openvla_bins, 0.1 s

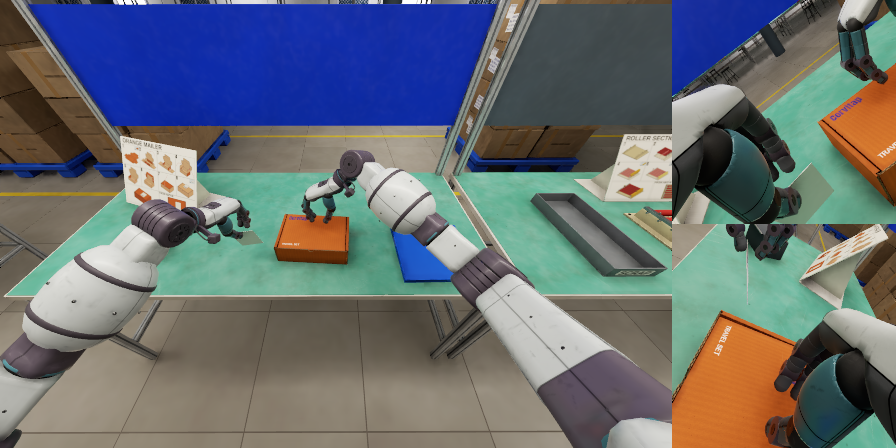R -62 -23 817, -4 74 67, -97 -19 15, 29, tips 21 33 153, 30 83 155, 6 83 154. L -306 14 724, 7 50 86, -23 85 -47, 18, tips 21 -38 153, 29 -76 155, 6 -76 154. Base. Head 0 45. Camera 690, 0 -71 -71

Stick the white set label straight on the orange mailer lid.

128 128 128 128 128 128 65 128 128 128 128 128 128 128 128 128 128 128 128 128 128 128 20 128 128 128 128 129 128 128 129 128 128 128 128 128 128
